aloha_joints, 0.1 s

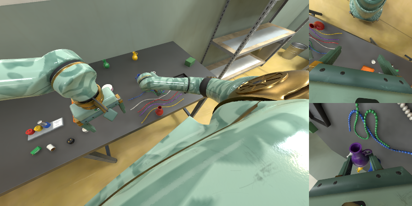R joints 38 42 -53 102 40 -112 69, 526 -350 71, 51 -52 -69, -4 78 -62, 47. L joints 112 9 -105 112 -104 87 -107, 348 -15 226, 0 0 -100, 0 100 0, 110. Torso joints 352. Camera 116 -45 576, 43 -35 -83, -63 -78 0
[1.963, 0.161, -1.829, 1.947, -1.822, 1.519, -1.864, 1.00, 0.665, 0.733, -0.921, 1.785, 0.692, -1.953, 1.200, 0.43, 0.352]

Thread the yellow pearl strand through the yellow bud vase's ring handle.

[1.963, 0.161, -1.829, 1.947, -1.822, 1.519, -1.864, 1.00, 0.689, 0.749, -0.946, 1.785, 0.741, -2.013, 1.082, 0.34, 0.352]
